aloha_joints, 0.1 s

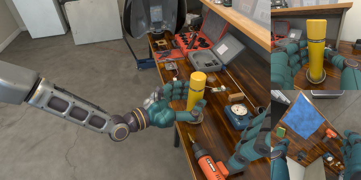R joints -5 36 -1 96 -25 52 -70, 709 -190 349, 0 0 -100, 0 100 0, 202, tips 0 -119 232, 37 116 235, 0 116 235, -37 116 235. L joints 38 84 26 80 -60 -48 71, 980 147 145, 91 -40 -8, -40 -92 0, 54, tips 0 43 232, 37 -39 235, 0 -39 235, -37 -39 235. Torso joints 232. Camera 443 -58 689, 53 54 -66, 64 -76 -11
[0.664, 1.473, 0.459, 1.399, -1.047, -0.830, 1.237, 0.27, 0.000, 0.043, 0.232, 0.037, -0.039, 0.235, 0.000, -0.039, 0.235, -0.037, -0.039, 0.235, -0.079, 0.631, -0.022, 1.673, -0.434, 0.906, -1.229, 1.00, 0.000, -0.119, 0.232, 0.037, 0.116, 0.235, 0.000, 0.116, 0.235, -0.037, 0.116, 0.235, 0.232]

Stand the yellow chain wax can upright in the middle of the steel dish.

[0.665, 1.473, 0.459, 1.399, -1.048, -0.830, 1.239, 0.28, 0.000, 0.045, 0.232, 0.037, -0.042, 0.235, 0.000, -0.042, 0.235, -0.037, -0.040, 0.235, -0.079, 0.631, -0.022, 1.672, -0.434, 0.906, -1.229, 1.00, 0.000, -0.119, 0.232, 0.037, 0.116, 0.235, 0.000, 0.116, 0.235, -0.037, 0.116, 0.235, 0.232]
